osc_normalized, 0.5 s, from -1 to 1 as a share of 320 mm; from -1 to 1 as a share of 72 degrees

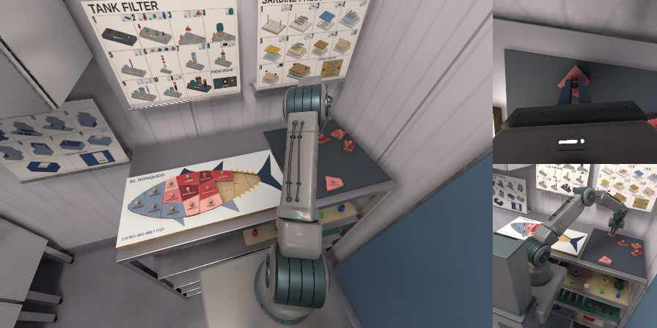R 665 -340 40, 25 5 -97, 21 -98 0, 12. Base. Head -17 49. Camera -2 127 641, 63 -19 -75, -29 -96 0

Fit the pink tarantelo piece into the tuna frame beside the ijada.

[-0.021, 0.032, 0.114, 0.000, 0.000, -0.020, 0.99, 0.000, 0.000, 0.000, 0.000, 0.000]
